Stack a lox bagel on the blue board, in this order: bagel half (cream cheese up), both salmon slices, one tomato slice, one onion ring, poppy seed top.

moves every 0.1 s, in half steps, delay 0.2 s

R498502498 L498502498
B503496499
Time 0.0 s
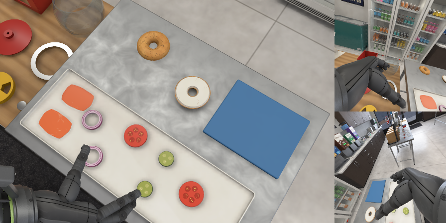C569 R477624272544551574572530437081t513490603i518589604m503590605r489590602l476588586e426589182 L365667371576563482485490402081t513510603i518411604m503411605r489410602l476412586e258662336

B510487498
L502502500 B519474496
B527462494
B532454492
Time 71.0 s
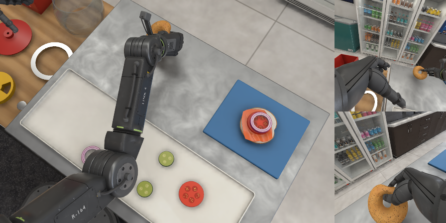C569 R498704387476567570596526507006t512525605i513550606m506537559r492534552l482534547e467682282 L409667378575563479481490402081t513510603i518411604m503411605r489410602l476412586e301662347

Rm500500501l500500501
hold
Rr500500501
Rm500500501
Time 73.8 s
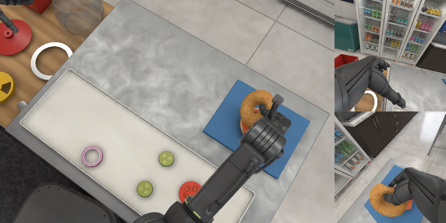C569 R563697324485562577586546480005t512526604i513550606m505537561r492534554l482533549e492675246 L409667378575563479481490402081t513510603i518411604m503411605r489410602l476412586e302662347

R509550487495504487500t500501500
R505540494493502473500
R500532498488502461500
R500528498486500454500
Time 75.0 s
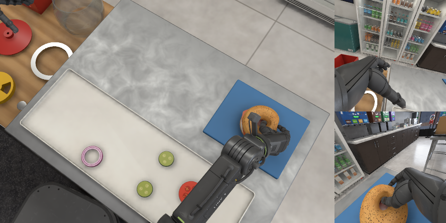C569 R568711319512570571596509474022t512515605i512563606m505537562r492534555l482533549e487683240 L409667378575563479481490402081t513510603i518411604m503411605r489410602l476412586e302662347

Rt500499500
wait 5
R496500500
hold
hold
hold
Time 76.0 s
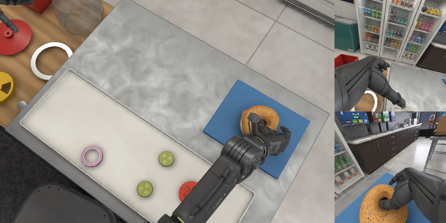C569 R568711319513570571596509474030t512510605i513569606m505537562r492534555l482533550e487683240 L409667378575563479481490402081t513510603i518411604m503411605r489410602l476412586e302662347

hold
R497486494
R496470483t500497500i500503500
R491446467t500491500i500509500
R487430449t500489500i500511500e514478435
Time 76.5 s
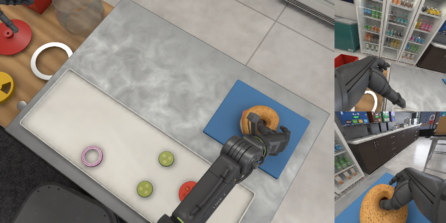C569 R568711319512570571596509474030t512510605i513569606m505537562r492534555l482533550e486683240 L409667378575563479481490402081t513510603i518411604m503411605r489410602l476412586e302662347

R479428426
R473432407
R468444394
R467456388
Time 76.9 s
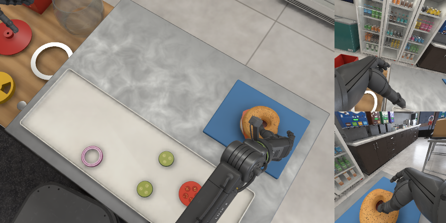C569 R566702312513570571596509473046t512500605i513579606m505537562r492534555l482533550e488681231 L409667378575563479481490402081t513510603i518411604m503411605r489410602l476412586e302662347

R470468397
R474476413
R483486442
hold
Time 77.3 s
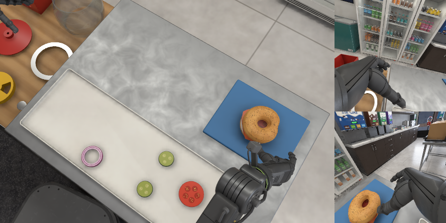C569 R562694296513569571596509474048t512498605i513580606m505537562r492534555l482533550e485679214 L409667378575563479481490402081t513510603i518411604m503411605r489410602l476412586e302662347

R495498485
hold
hold
hold
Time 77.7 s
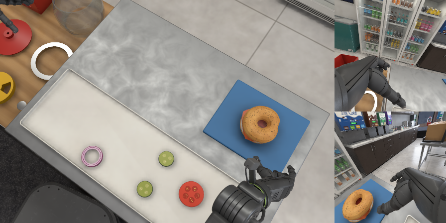C569 R560692289513569571596509474048t512498605i513580606m505537562r492534555l482533550e483679208 L409667378575563479481490402081t513510603i518411604m503411605r489410602l476412586e302662347

hold
hold
hold
hold
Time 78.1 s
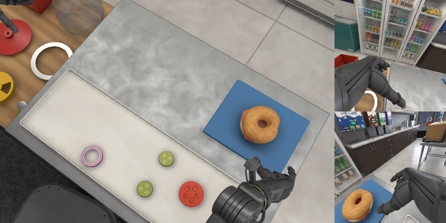C569 R560692288513570571596509474048t512498605i513580606m505537562r492534555l482533550e483679208 L409667378575563479481490402081t513510603i518411604m503411605r489410602l476412586e302662347

hold
hold
hold
hold
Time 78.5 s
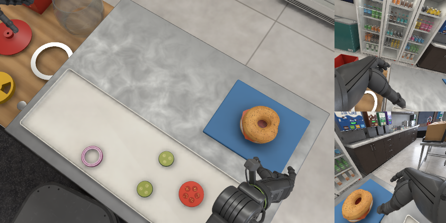C569 R560692288513570571596509474048t512498605i513580606m505537562r492534555l482533550e483679208 L409667378575563479481490402081t513510603i518411604m503411605r489410602l476412586e302662347

done
